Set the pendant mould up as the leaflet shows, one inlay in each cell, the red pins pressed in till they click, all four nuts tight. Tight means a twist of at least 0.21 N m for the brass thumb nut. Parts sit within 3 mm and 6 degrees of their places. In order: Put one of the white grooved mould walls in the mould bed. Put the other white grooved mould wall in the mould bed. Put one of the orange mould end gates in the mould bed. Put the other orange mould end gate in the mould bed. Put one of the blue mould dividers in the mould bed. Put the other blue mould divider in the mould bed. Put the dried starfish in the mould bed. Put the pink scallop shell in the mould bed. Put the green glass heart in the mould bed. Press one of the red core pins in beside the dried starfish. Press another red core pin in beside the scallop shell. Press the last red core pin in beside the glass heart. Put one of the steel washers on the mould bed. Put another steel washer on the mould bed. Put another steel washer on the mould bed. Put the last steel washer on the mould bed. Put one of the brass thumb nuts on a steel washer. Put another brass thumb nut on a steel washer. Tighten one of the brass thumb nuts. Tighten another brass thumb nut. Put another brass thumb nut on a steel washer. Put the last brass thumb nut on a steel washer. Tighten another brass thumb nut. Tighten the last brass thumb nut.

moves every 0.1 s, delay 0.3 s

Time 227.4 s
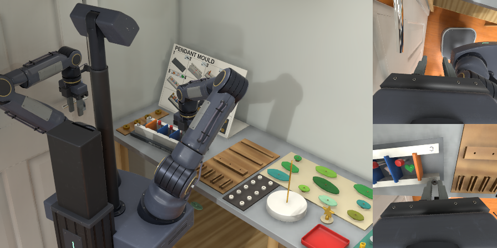C531 R499792693500600500579500439015e533696633 L392757695500600500579500438040e345700632

R500501499
R500502499
hold
R500501499
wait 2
R500500499
R500501499
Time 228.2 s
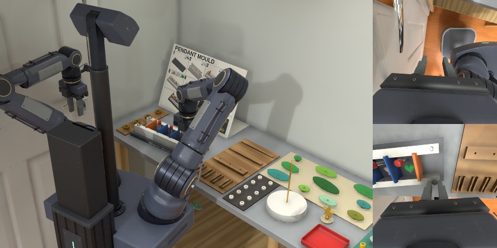C531 R499793693500600500579500439015e534696634 L392757695500600500579500438040e345700632

hold
hold
R500501499
R500502499
R500503499
R500503499
